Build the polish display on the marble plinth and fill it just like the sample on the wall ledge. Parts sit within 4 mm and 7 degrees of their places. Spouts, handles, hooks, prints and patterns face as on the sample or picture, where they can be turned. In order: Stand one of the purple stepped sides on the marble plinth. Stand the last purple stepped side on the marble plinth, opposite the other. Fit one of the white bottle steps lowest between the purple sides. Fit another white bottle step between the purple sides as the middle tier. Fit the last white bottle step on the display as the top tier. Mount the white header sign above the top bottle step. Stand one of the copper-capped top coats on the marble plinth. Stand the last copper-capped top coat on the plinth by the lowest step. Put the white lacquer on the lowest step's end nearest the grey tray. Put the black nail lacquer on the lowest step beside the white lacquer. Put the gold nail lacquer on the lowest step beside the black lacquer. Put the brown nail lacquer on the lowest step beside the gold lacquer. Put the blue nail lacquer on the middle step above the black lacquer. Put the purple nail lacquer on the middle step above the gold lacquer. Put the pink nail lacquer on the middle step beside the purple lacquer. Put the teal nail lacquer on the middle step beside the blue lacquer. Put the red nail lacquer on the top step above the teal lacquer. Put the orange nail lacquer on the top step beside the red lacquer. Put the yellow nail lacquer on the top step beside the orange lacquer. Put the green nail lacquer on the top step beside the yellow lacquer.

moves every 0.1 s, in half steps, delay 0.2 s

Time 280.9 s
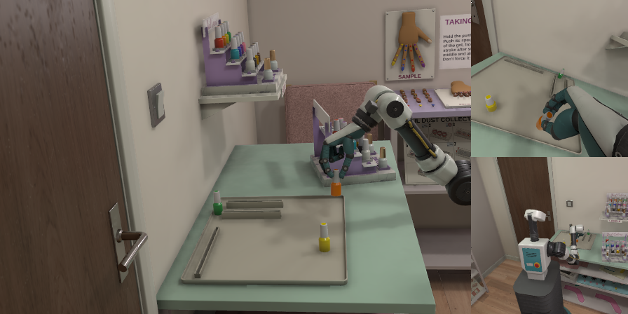C518 R557625622485594470405495530010t515534624i523559625m507560626r490541557l478541551e641641623

R530422583502524504500m499492497
R533424584499526503500
R534426586499530503500
R535428588499532503500
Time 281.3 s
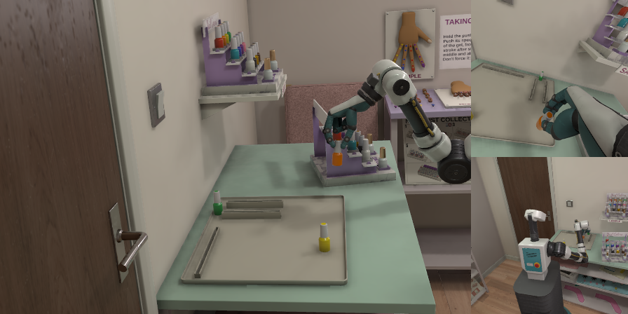C518 R562611640479594473411492544010t515534624i523559625m506560626r490543556l478542551e643632642

R531432590501536502500
R527436594500536500500
R523442599497536499500
R518450603497536499500
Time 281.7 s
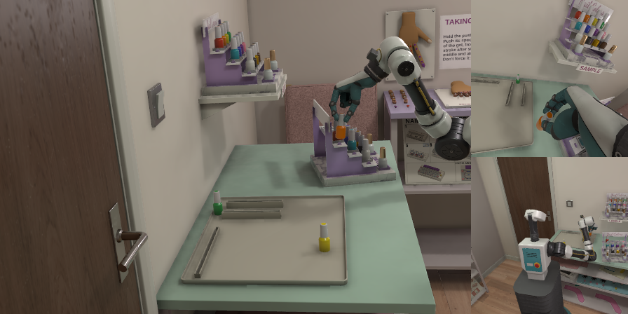C518 R568598658472594478423492564010t515534624i523559625m506560626r490543556l478542551e647621657

R513460606497536499500
R510470610498536496500
R509484611497536495500
R507500607499538494500
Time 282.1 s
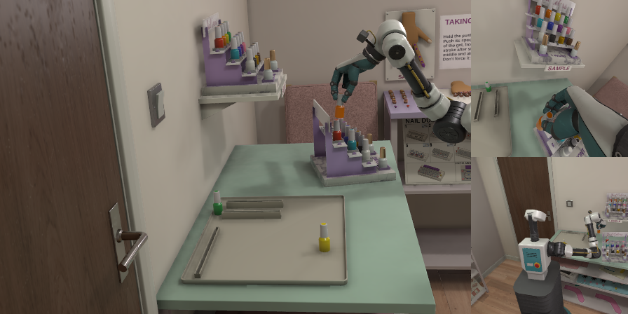C518 R570590680468593483441494580010t515534624i523559625m506560626r490543556l478542551e648612663

R504520597499536494500
R503538582499530494500
R503556562499522494500
R505574543500516496500
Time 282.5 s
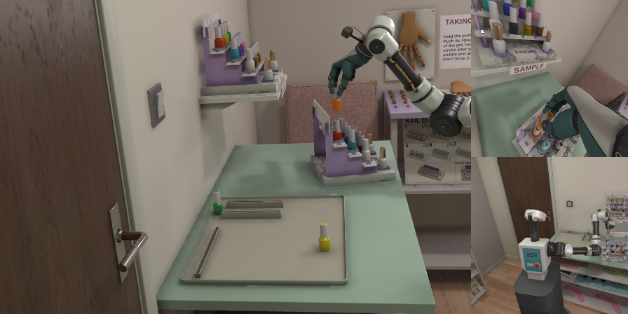C518 R571594700469595488461499592010t515534624i523559625m506560626r490543556l478542551e647609663

R503578528501512497500
R503566514
R502542504
R503522496
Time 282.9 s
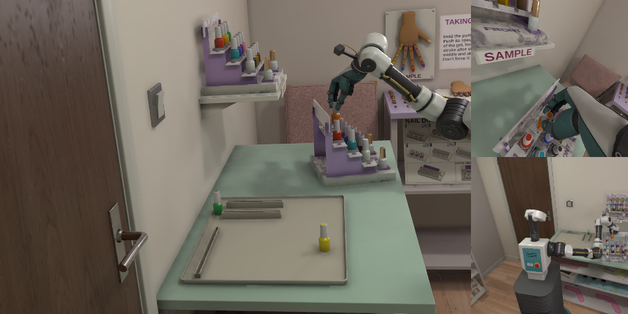C518 R571609707471595491469500595010t515534624i523559625m506560626r490543556l478542551e653613666

R503506496
R503500496t499513496
hold
hold
